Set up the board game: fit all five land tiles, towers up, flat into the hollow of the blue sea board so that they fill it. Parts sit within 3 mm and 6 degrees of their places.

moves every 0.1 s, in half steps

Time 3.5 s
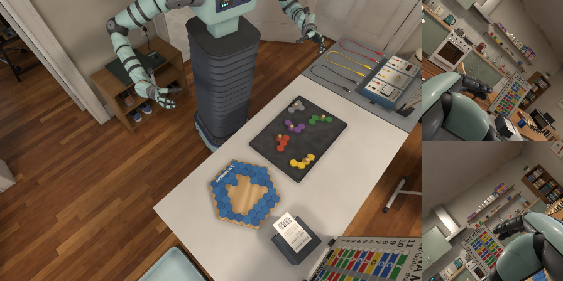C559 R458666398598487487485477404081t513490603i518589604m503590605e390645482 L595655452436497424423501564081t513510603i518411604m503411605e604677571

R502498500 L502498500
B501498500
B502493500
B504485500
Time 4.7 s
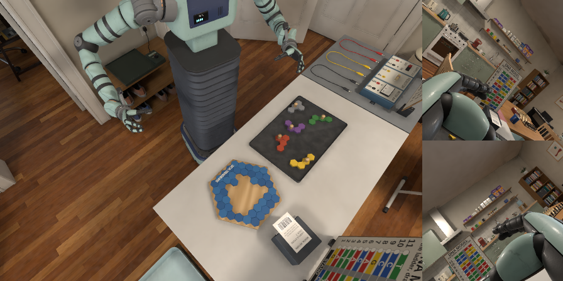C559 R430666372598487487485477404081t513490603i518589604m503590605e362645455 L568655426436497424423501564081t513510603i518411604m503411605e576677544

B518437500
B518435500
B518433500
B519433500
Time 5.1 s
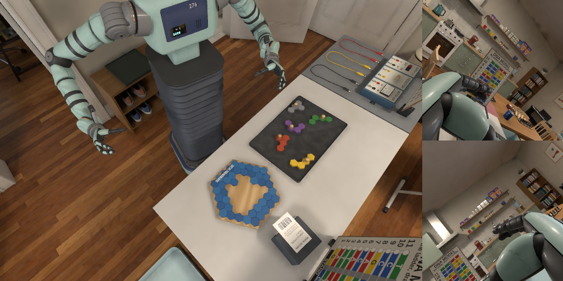C559 R408666350598487487485477404081t513490603i518589604m503590605e340645434 L545655404436497424423501564081t513510603i518411604m503411605e554677523

B519434500
B518435500
B517438500
B517441500
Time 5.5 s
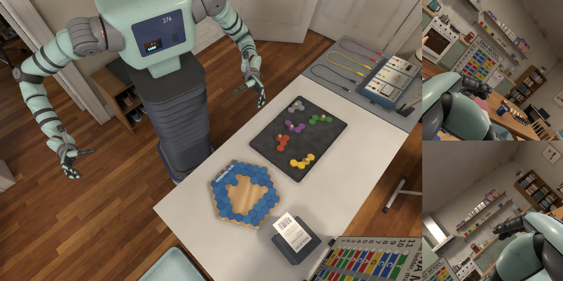C559 R384667327598487487485477404081t513490603i518589604m503590605e319645413 L521655381436498424423501564081t513510603i518411604m503411605e533677502

B516444500
B514449500
B513455500
B511461499
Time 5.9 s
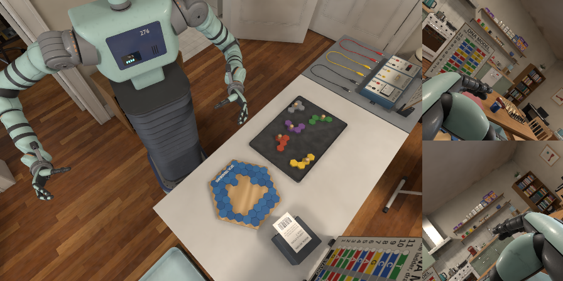C559 R367667311598487487485477404081t513490603i518589604m503590605e302645397 L505655365436498424423501564081t513510603i518411604m503411605e516677486

B509467499
R505494505 B507474500
B505481500
B504488500
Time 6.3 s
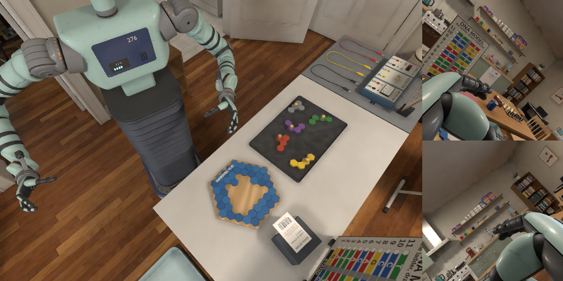C559 R359667303598487487484477404081t513490603i518589604m503590605e292645388 L497655357436498424424501564081t513510603i518411604m503411605e507677477

hold
hold
hold
hold
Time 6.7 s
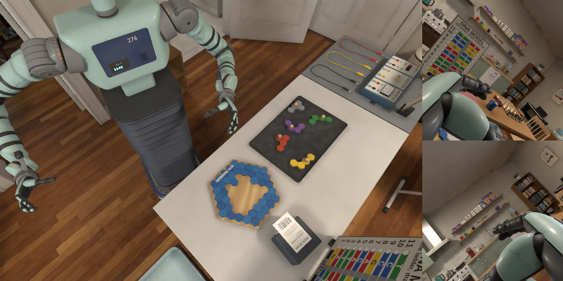C559 R360666303598487487485477404081t513490603i518589604m503590605e292645387 L497655357436497424424501564081t513510603i518411604m503411605e506677476

hold
hold
hold
hold
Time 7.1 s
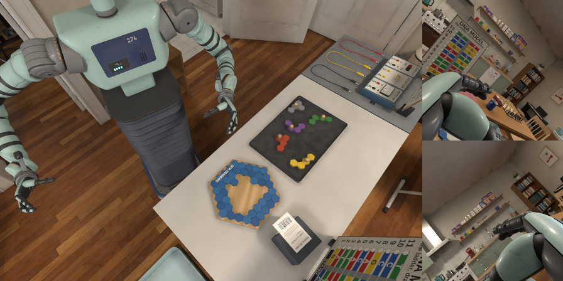C559 R359666303598487487484477404081t513490603i518589604m503590605e292645387 L496655357436498424424501564081t513510603i518411604m503411605e506677476

hold
hold
R502506500e498504498 L502506500e496510499
R500520500e499514494 L500520500e494526499
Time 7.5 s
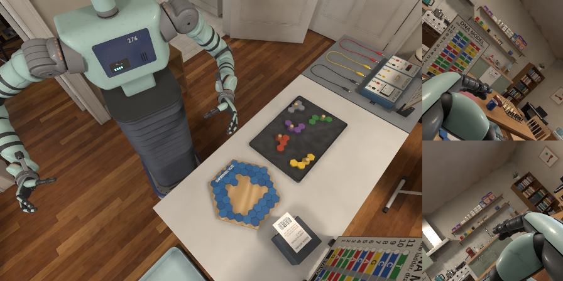C559 R360668303598487487484477404081t513490603i518589604m503590605e292646387 L497656357436497424424501564081t513510603i518411604m503411605e506678476

R500532500e497524493 L500534500e494542499
R502542500e500534492 L502544500e494548499
R502552498e502540490 L502552498e494548501
R502546498e502536492 L502546500e496544499
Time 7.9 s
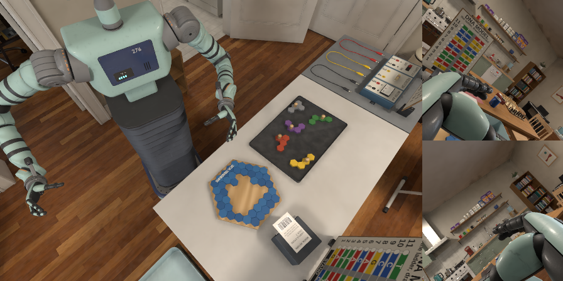C559 R360679303598487487484477404081t513490603i518589604m503590605e292653385 L497668357436498424424501564081t513510603i518411604m503411605e504687476

R502534500e499530496 L502538500e498544500
R502536502502500500500e499530496 L502538500e498544500
R502536502e501532496 L502536502e496544499
R500536500e501534496 L502536502e496544499
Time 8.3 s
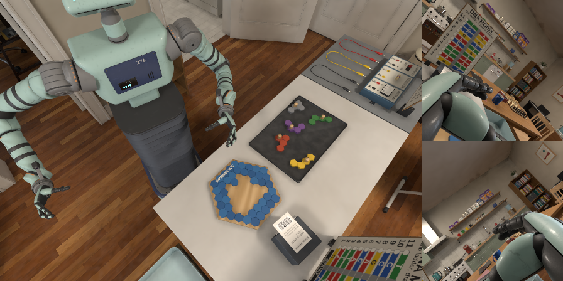C559 R360688303598487487484478404081t513490603i518589604m503590605e292661384 L497677357436498424424501564081t513510603i518411604m503411605e503697476

R500538500e501534494 L500538500e498544498
R500538502e501532494 L500538500e498544498
R502532502498500500500e501530494 L502532502e497544497
R502522502e499524496 L502522502e497544495
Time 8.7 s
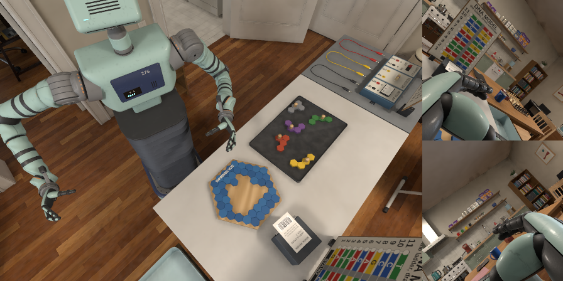C559 R360696303598487487484478404081t513490603i518589604m503590605e292668382 L497685357436498424424500564081t513510603i518411604m503411605e503707475

R500508502e499510496 L500510502e497530495
L500498502
hold
L499500504
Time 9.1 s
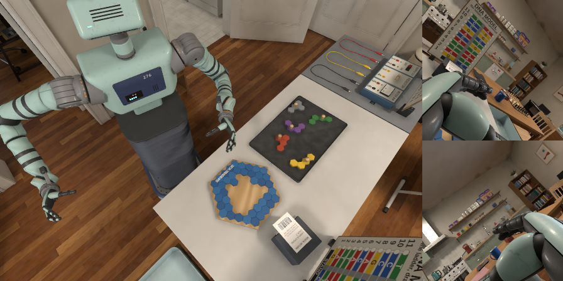C559 R360697303598487487484477404081t513490603i518589604m503590605e292669382 L497685357436498424424501564081t513510603i518411604m503411605e502711474

hold
hold
Lm500501500
Li498500500m500516499
Li496500500m500537488
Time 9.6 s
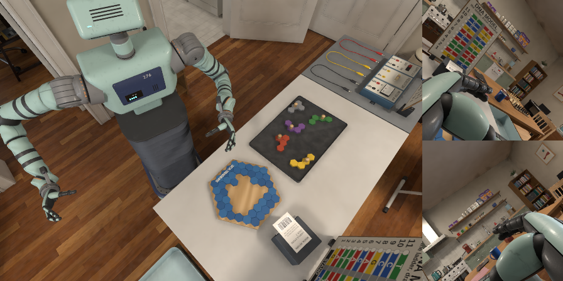C559 R360697303598487487484477404081t513490603i518589604m503590605e292669382 L497686357436498424424501564081t513510603i517411604m503420605e502711475

Li496500500m501547468
Li497500500m502535463
hold
Lm501504488
